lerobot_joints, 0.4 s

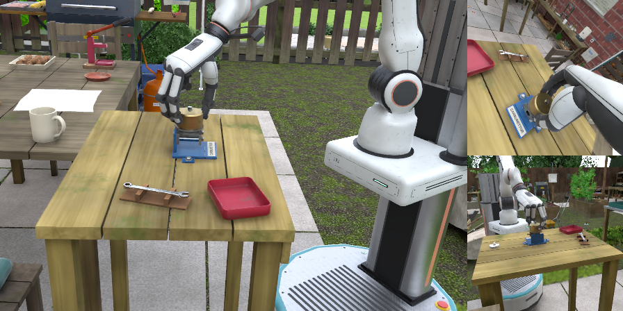R joints 27 5 112 24 38 -62, 603 -175 100, 2 0 -100, 100 4 2, 58, tips 21 26 176, 34 104 178, 9 105 178, -14 58 83, -30 59 75. Torso joints 421. Base. Camera 1139 784 477, -53 -75 -40, -83 55 6
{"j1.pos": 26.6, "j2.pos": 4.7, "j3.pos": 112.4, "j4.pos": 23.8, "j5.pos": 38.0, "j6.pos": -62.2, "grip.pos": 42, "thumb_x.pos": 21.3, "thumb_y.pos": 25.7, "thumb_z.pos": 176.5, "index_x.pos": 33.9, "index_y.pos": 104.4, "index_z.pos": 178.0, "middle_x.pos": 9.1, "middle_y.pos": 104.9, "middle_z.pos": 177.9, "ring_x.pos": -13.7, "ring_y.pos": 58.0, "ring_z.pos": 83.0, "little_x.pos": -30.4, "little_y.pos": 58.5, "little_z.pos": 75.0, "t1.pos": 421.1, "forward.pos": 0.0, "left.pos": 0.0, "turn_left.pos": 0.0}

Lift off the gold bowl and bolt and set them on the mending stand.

{"j1.pos": 26.5, "j2.pos": 3.4, "j3.pos": 110.4, "j4.pos": 20.3, "j5.pos": 41.2, "j6.pos": -59.9, "grip.pos": 31, "thumb_x.pos": 22.5, "thumb_y.pos": 46.7, "thumb_z.pos": 172.8, "index_x.pos": 32.4, "index_y.pos": 93.1, "index_z.pos": 176.2, "middle_x.pos": 8.8, "middle_y.pos": 93.5, "middle_z.pos": 175.0, "ring_x.pos": -14.6, "ring_y.pos": 60.3, "ring_z.pos": 79.5, "little_x.pos": -30.7, "little_y.pos": 59.0, "little_z.pos": 71.8, "t1.pos": 421.1, "forward.pos": 0.0, "left.pos": -0.1, "turn_left.pos": 0.0}
